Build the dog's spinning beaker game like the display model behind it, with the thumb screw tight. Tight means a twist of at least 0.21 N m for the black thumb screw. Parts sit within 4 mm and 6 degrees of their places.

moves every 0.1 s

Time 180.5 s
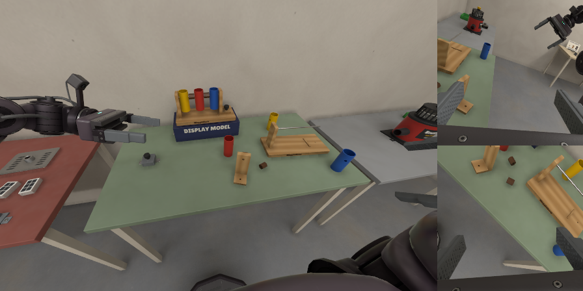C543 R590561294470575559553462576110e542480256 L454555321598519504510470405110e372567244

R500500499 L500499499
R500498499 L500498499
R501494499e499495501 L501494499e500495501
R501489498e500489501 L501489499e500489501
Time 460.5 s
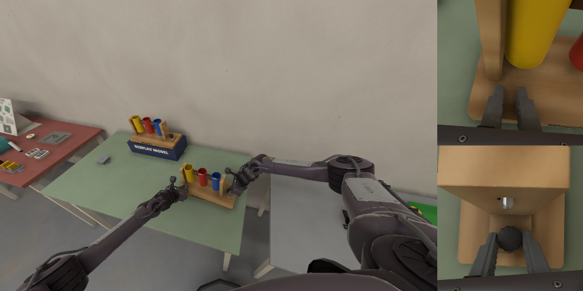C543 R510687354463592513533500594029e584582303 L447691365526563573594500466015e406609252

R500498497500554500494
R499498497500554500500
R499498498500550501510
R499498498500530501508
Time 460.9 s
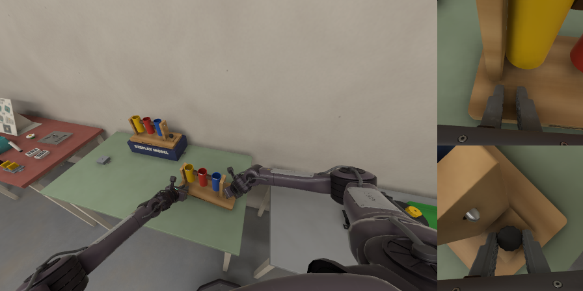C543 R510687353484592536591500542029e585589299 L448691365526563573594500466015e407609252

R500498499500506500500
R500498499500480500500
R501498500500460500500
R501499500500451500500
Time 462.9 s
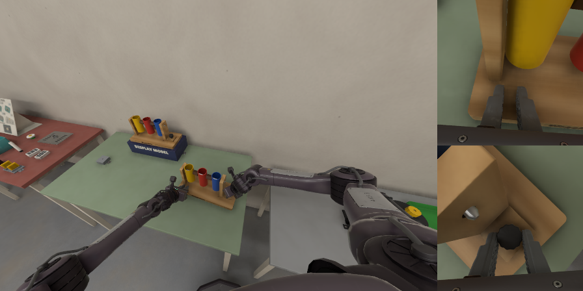C543 R511687353484592536591500541029e585589300 L447691366526563573594500466015e407609252

R499499499500505500500
R499499500500479501500
R501500499500459500500
R501500500500451500500
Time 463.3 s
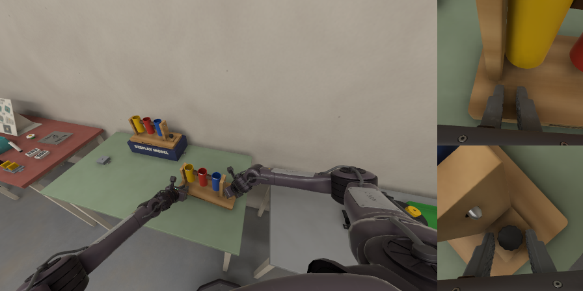C543 R510687354476592531579500561037e586587300 L447692366526563573594500466015e407609253

R501500500500450500500e497484511
R500499500500450500500
R500499501500450500500
R499500500500449500500
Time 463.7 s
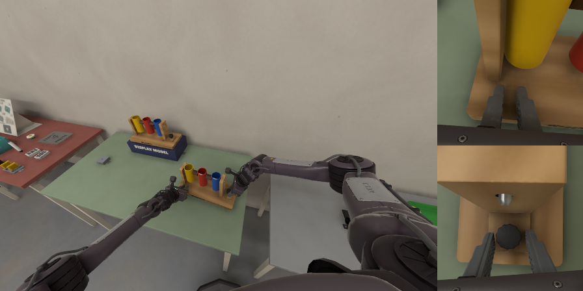C543 R511687354461592506515500599037e582581306 L447691366526563573594500466015e407609253

R499499500500453500488
R499498500500472500500
R499498499500495500500
R500500497500520500500
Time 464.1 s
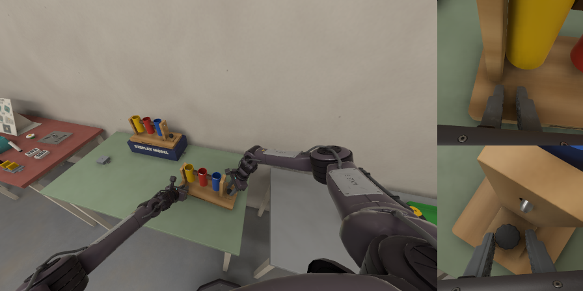C543 R511687354462592490474500597037e574579311 L448691365526563573594500466015e407609252

R500500497500540500500
R500499499500549500500
R500499499500551500500
R499499498500551500494
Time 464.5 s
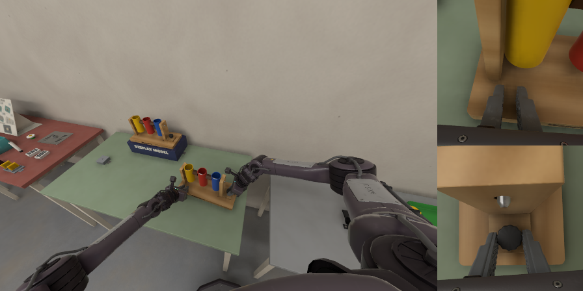C543 R510687354464592515539500592029e585583303 L447691366526563573594500466015e406609252

R499499498500550500500
R498499498500549500500
R498499498500546501510
R498499498500529501508
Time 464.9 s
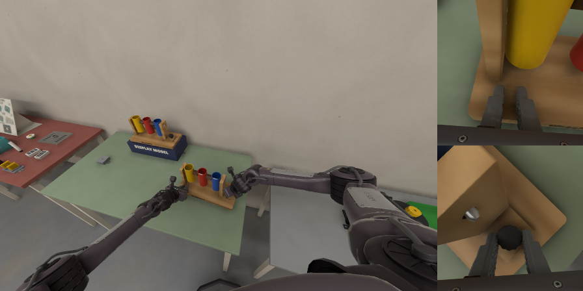C543 R510687353484592536591500542029e585589300 L447691365526563573594500466015e407609252

R499499498500506500500
R499499499500479500500
R500499499500459500500
R501499501500451500500
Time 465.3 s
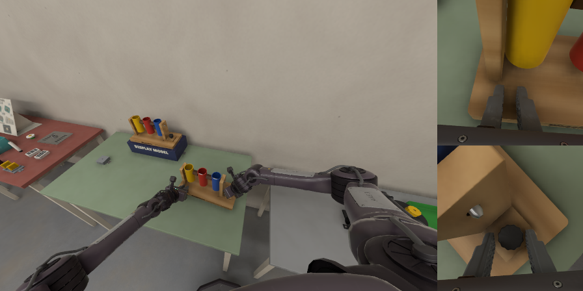C543 R510687353476592531579500561037e586587300 L447691366526563573594500466015e407609253

R501500501500450500500
R500499501500450500500
R500499500500450500500
R499499500499449500500e467488522
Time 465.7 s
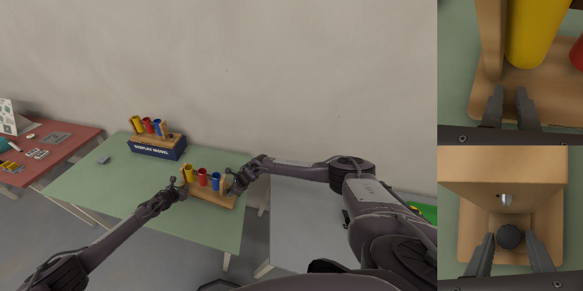C543 R511687354462592510525500597037e582582305 L447691366526563573594500466015e406609253

R499499500499453500500
R498498501500471500500
hold
R501499498
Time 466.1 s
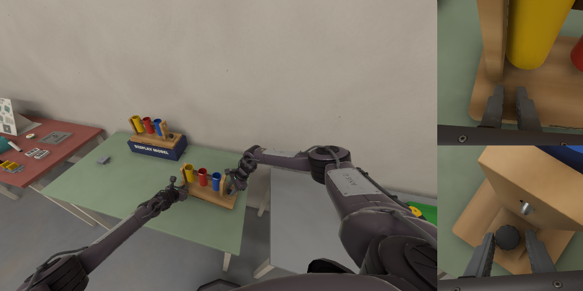C543 R511687354463592488471500596037e572579311 L448691365526563573594500466015e407609252

hold
hold
hold
hold
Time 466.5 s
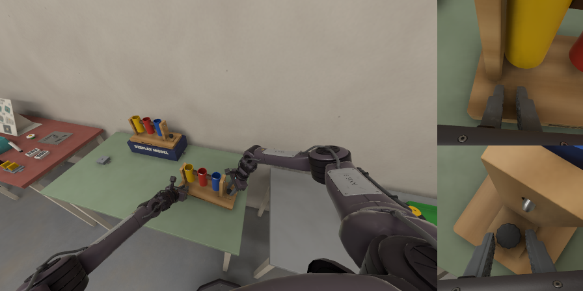C543 R511687354463592488471500596037e572579311 L447691365526563573594500466015e407609252

hold
hold
hold
hold
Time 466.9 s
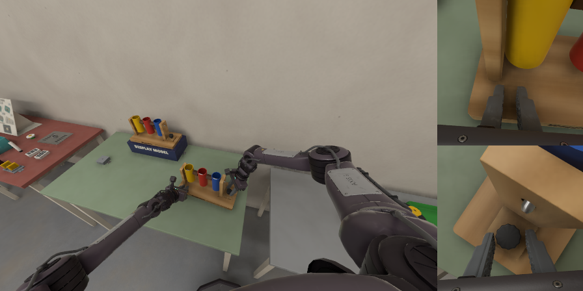C543 R511687354463592488471500596037e572579311 L447691365526563573594500466015e407609252

hold
hold
hold
hold
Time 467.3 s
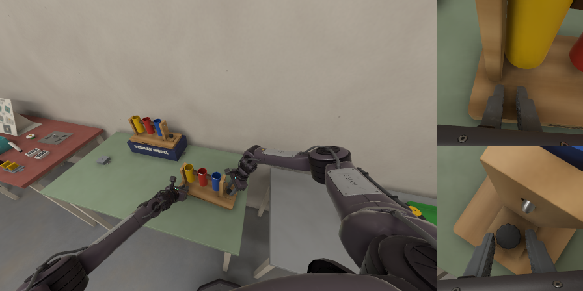C543 R511687354463592488471500596037e572579311 L447691365526563573594500466015e407609252

hold
hold
hold
hold
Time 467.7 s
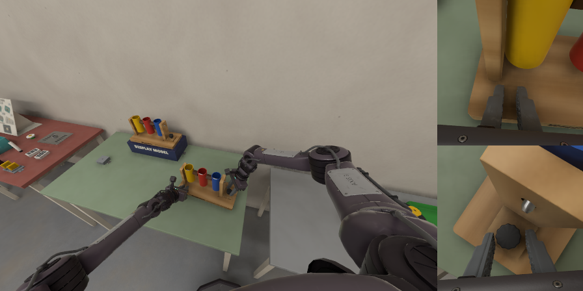C543 R511687354463592488471500596037e572579311 L447691365526563573594500466015e407609252

hold
hold
hold
hold
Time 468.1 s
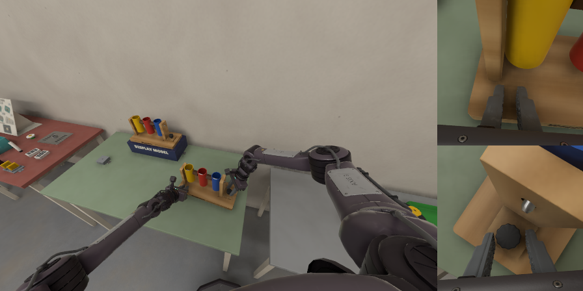C543 R511687354463592488471500596037e572579311 L447691365526563573594500466015e407609252

hold
hold
hold
hold
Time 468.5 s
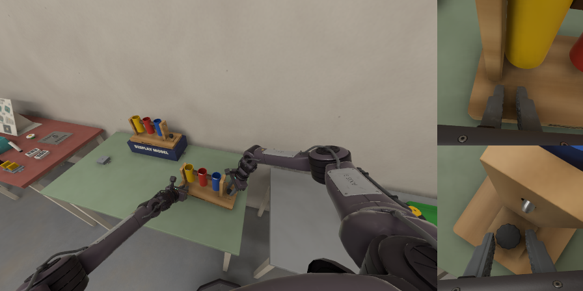C543 R511687354463592488471500596037e572579311 L447691365526563573594500466015e407609252

hold
hold
hold
hold
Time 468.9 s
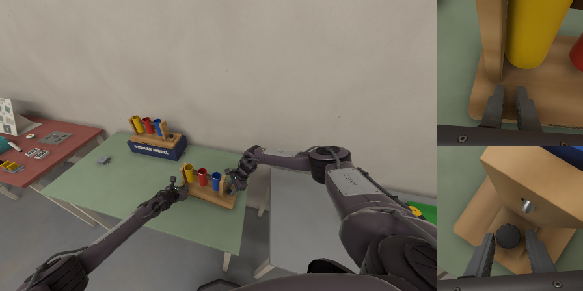C543 R511687354463592488471500596037e572579311 L447691365526563573594500466015e407609252

hold
hold
hold
hold
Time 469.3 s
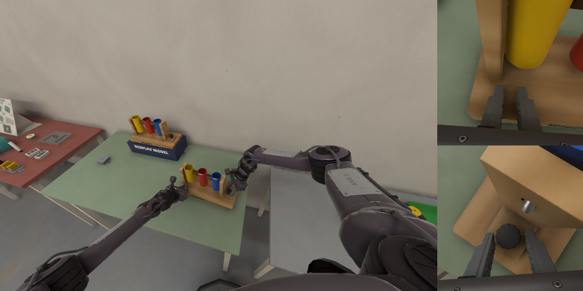C543 R511687354463592488471500596037e572579311 L447691365526563573594500466015e407609252

hold
hold
R499500498500500500488
R499501497500504500500
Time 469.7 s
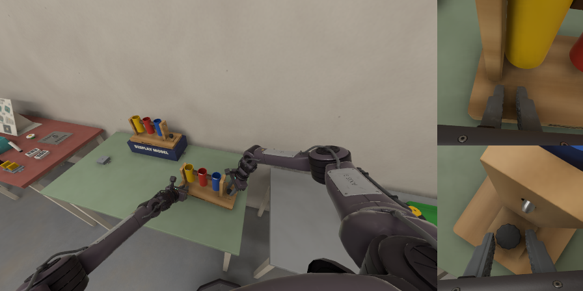C543 R511687354463592488471500596037e572579311 L447691365526563573594500466015e407609252

R499501497500522500500
R500500497500541500500
R501499497500549500500
R501499497500551500500
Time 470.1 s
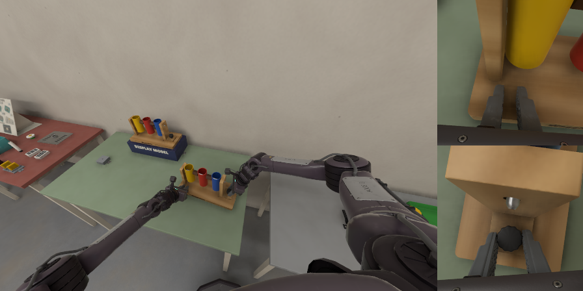C543 R510687354462592508522500598029e583582304 L447691365526563573594500466015e407609252

R500499497500551500494
R500499497500551500500
R499499497499551500500
R499499497499547501510
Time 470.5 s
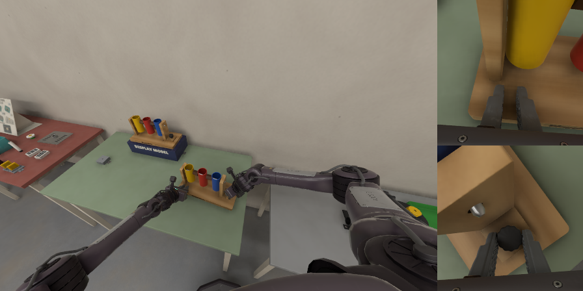C543 R511687353479592533584499555029e586588299 L448691365526563573594500466015e407609252

R499499497500529501508
R499499498500506500500e496500503
R500499498499477500500
R501499500500454500500
